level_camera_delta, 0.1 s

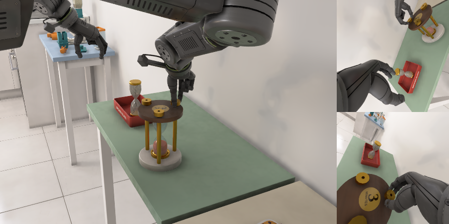R 24 359 836, 0 100 -2, 20 2 98, 20, tips 13 24 104, 20 56 105, 5 56 105, -8 35 47, -18 35 43. L -237 288 1029, -3 95 31, -100 0 -9, 50, tips 13 -7 105, 20 -71 106, 5 -70 105, -8 -34 56, -18 -32 50. Base. Camera 533, 0 42 91, 100 -1 0

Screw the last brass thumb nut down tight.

R500500501502556499485t502514496i499493498m500494498r500500500l500500500 L500500500500500500501t500500500i500501500m500501500r500500500l500500500 B500500500
